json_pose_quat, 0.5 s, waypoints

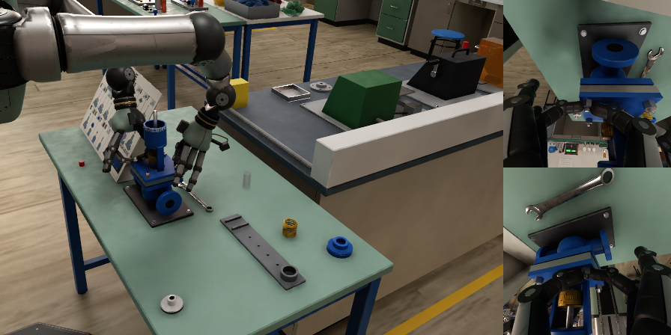R 476 -46 123, -48 12 -87, -26 -97 0, 7, tips 0 -14 129, 23 78 145, 0 11 131, -23 89 140. L 394 36 122, -7 -49 -87, 99 -12 -1, 8, tips 0 13 128, 23 -78 145, 0 -12 131, -23 -80 145. Base. Camera -9 -1039 778, 51 70 -50, 83 -56 7
{"right": {"position": [0.476, -0.046, 0.123], "rotation": [0.031, -0.958, 0.126, 0.256], "gripper": 0.007, "thumb": [0.000, -0.014, 0.129], "index": [0.023, 0.078, 0.145], "middle": [0.000, 0.011, 0.131], "ring": [-0.023, 0.089, 0.140]}, "left": {"position": [0.394, 0.036, 0.122], "rotation": [0.168, 0.723, 0.642, -0.194], "gripper": 0.008, "thumb": [0.000, 0.013, 0.128], "index": [0.023, -0.078, 0.145], "middle": [0.000, -0.012, 0.131], "ring": [-0.023, -0.080, 0.145]}, "base": [0.000, 0.000, 0.000]}

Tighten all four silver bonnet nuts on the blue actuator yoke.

{"right": {"position": [0.476, -0.046, 0.122], "rotation": [0.030, -0.958, 0.129, 0.256], "gripper": 0.009, "thumb": [0.000, -0.015, 0.129], "index": [0.023, 0.077, 0.145], "middle": [0.000, 0.012, 0.131]}, "left": {"position": [0.394, 0.036, 0.121], "rotation": [0.168, 0.727, 0.637, -0.194], "gripper": 0.009, "thumb": [0.000, 0.014, 0.129], "middle": [0.000, -0.013, 0.132], "ring": [-0.023, -0.080, 0.144]}, "base": [0.000, 0.000, -0.001]}
